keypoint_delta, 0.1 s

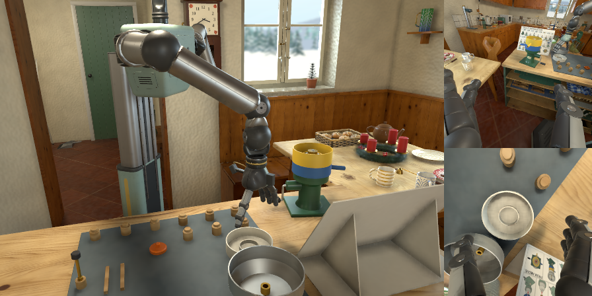R 90 476 834, 0 100 -1, 61 1 79, 126, tips 0 -86 139, 23 84 141, 0 84 141, -23 84 141. L 126 315 1676, 49 27 -83, -86 -1 -51, 126, tips 0 74 145, 23 -103 129, 0 -73 147, -23 -102 129. Base. Camera 607, -1 31 95, 100 2 0

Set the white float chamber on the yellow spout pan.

R488529486503501504498500497t500500500i500500500m500500500r500500500 L500500500t500500500i500501501m500500500r500500500 B500500500
